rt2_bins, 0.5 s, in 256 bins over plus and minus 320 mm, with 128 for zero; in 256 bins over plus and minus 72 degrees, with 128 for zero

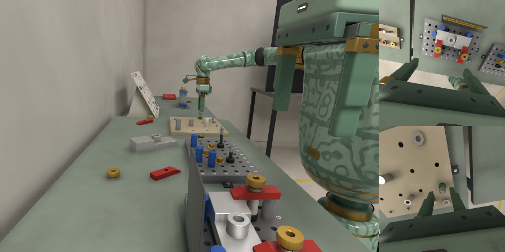R 396 -559 57, 0 0 -100, -1 -100 0, 38. L 419 343 224, 0 -1 -100, 0 -100 1, 110. Base. Camera 582 597 269, -11 -96 -25, -99 10 6

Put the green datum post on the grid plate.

0 128 128 113 128 128 128 167 128 128 128 128 128 128 0 128 128 128
